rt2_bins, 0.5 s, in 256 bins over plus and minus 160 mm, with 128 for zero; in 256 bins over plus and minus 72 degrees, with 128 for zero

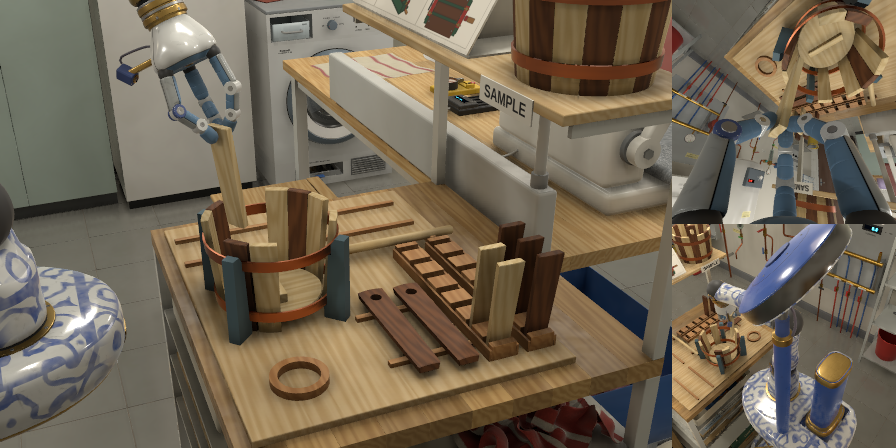R 386 -28 1209, 29 -37 -88, 89 45 11, 6, tips 0 -17 147, 8 5 144, -5 5 145. Base. Camera 171 -1031 1565, 31 84 -44, 93 -36 -2

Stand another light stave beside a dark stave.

0 114 132 129 128 129 122 255 128 128 128 128 128 128 128 128 128 128 128 128
